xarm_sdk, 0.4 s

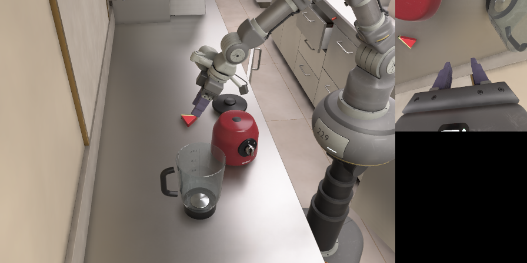R 586 -178 249, 39 -22 -89, 55 83 4, 46. Camera 1054 626 918, -39 -67 -64, -87 50 1
arm.set_servo_cartesian([586.3, -178.2, 248.6, 177.3, 26.6, 145.4])
arm.set_gripper_position(413)

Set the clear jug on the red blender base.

arm.set_servo_cartesian([604.3, -120.6, 255.4, 177.1, 26.5, 164.2])
